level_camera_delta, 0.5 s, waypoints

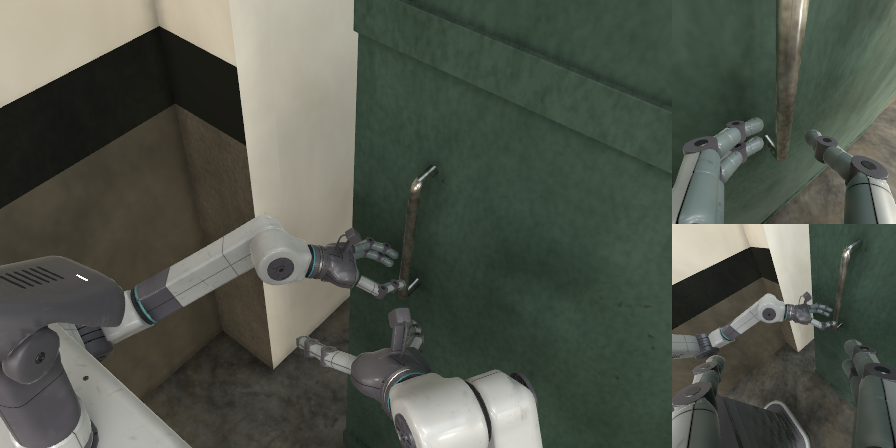R 36 752 495, -29 55 78, 96 19 21, 126, tips 0 -75 146, 12 74 147, -12 74 147. L 110 977 794, 89 40 21, 22 0 -97, 45, tips 0 31 145, 12 -30 147, -12 -30 147. Camera 2014, 0 73 68, 100 0 0

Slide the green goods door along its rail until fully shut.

R500500500500500500500 L538516506500493500483t500491500i500509500m500509500
